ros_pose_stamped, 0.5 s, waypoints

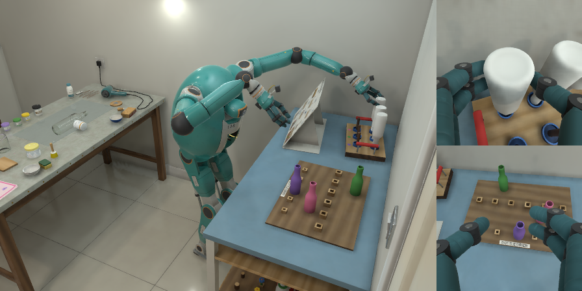R 528 -204 348, 72 27 -65, 34 -94 0, 47, tips 0 -33 145, 12 32 146, -12 31 147. L 723 496 211, 86 -3 -51, -3 -100 1, 44, tips 0 30 145, 12 -31 146, -12 -31 146. Base. Camera 1109 -1456 1037, -51 69 -51, 81 59 -1
right_pose: {position: {x: 0.5278, y: -0.2042, z: 0.3484}, orientation: {x: -0.893, y: -0.158, z: -0.414, w: 0.076}}
right_gripper: {position: 0.0471}
right_thumb: {thumb_x: 0.0000, thumb_y: -0.0328, thumb_z: 0.1452}
right_index: {index_x: 0.0115, index_y: 0.0316, index_z: 0.1461}
right_middle: {middle_x: -0.0115, middle_y: 0.0313, middle_z: 0.1465}
left_pose: {position: {x: 0.7232, y: 0.4964, z: 0.2106}, orientation: {x: 0.870, y: -0.010, z: 0.492, w: 0.011}}
left_gripper: {position: 0.0440}
left_thumb: {thumb_x: 0.0000, thumb_y: 0.0301, thumb_z: 0.1448}
left_index: {index_x: 0.0115, index_y: -0.0310, index_z: 0.1462}
left_middle: {middle_x: -0.0115, middle_y: -0.0309, middle_z: 0.1462}
base: {forward: 0.0000, left: 0.0000, turn_left: 0.000}

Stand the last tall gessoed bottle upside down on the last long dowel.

right_pose: {position: {x: 0.5276, y: -0.2043, z: 0.3484}, orientation: {x: -0.893, y: -0.158, z: -0.414, w: 0.076}}
right_gripper: {position: 0.0467}
right_thumb: {thumb_x: 0.0000, thumb_y: -0.0321, thumb_z: 0.1452}
right_index: {index_x: 0.0115, index_y: 0.0315, index_z: 0.1462}
right_middle: {middle_x: -0.0115, middle_y: 0.0321, middle_z: 0.1463}
left_pose: {position: {x: 0.7246, y: 0.4968, z: 0.2023}, orientation: {x: 0.870, y: -0.009, z: 0.493, w: 0.012}}
left_gripper: {position: 0.0292}
left_thumb: {thumb_x: 0.0000, thumb_y: 0.0069, thumb_z: 0.1371}
left_index: {index_x: 0.0115, index_y: -0.0121, index_z: 0.1413}
left_middle: {middle_x: -0.0115, middle_y: -0.0110, middle_z: 0.1403}
base: {forward: 0.0001, left: -0.0001, turn_left: 0.000}
